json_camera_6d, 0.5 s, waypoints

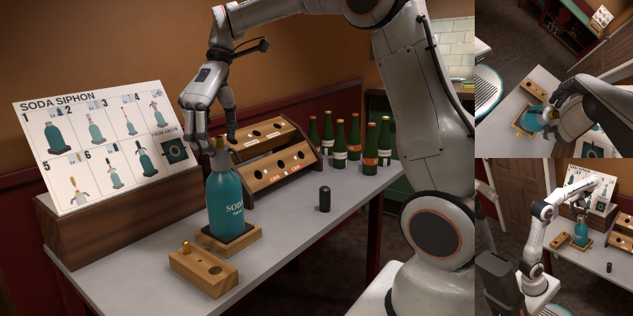R -45 -40 865, 19 87 45, -66 45 -60, 58, tips 21 27 176, 33 106 178, 9 105 178, -14 57 94, -30 55 85. Base. Camera 1278, -8 -94 -32
{"arm": {"position": [-0.045, -0.040, 0.865], "rotation": [0.725, 0.180, -0.665, -0.661, 0.454, -0.598], "gripper": 0.058, "thumb": [0.021, 0.027, 0.176], "index": [0.033, 0.106, 0.178], "middle": [0.009, 0.105, 0.178], "ring": [-0.014, 0.057, 0.094], "little": [-0.030, 0.055, 0.085]}, "base": [0.000, 0.000, 0.000]}

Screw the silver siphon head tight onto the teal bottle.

{"arm": {"position": [-0.044, -0.022, 0.872], "rotation": [0.785, 0.146, -0.602, -0.591, 0.466, -0.658], "gripper": 0.050, "thumb": [0.022, 0.028, 0.176], "index": [0.033, 0.098, 0.178], "middle": [0.009, 0.103, 0.178], "ring": [-0.014, 0.057, 0.094], "little": [-0.030, 0.055, 0.084]}, "base": [0.000, 0.000, 0.000]}
